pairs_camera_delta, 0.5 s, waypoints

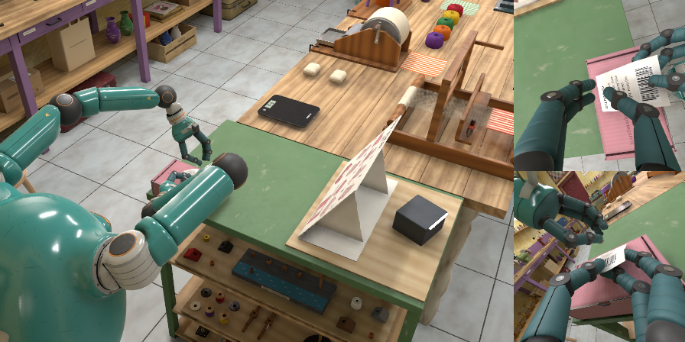R -218 18 1684, 29 -45 85, 78 62 6, 7, tips 0 0 142, 12 42 147, -12 6 141. L -180 -40 1735, 45 82 36, -68 58 -45, 11, tips 0 14 145, 12 -13 147, -12 -13 147. Base. Camera 2057, 2 -77 -63

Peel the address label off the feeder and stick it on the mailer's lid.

R: position x=+1 y=+12 z=+12 rotation rx=-0.4 ry=-0.3 rz=-1.2 grip=-7 thumb thumb_x=+0 thumb_y=+4 thumb_z=-2 index index_x=+0 index_y=+0 index_z=+0 middle middle_x=+0 middle_y=-6 middle_z=-3 | L: position x=+1 y=+24 z=+14 rotation rx=+0.0 ry=+0.1 rz=-0.1 grip=+1 thumb thumb_x=+0 thumb_y=+0 thumb_z=-1 index index_x=+0 index_y=+0 index_z=+0 middle middle_x=+0 middle_y=+0 middle_z=-1 | base forward=+0 left=+0 turn_left=+0.0
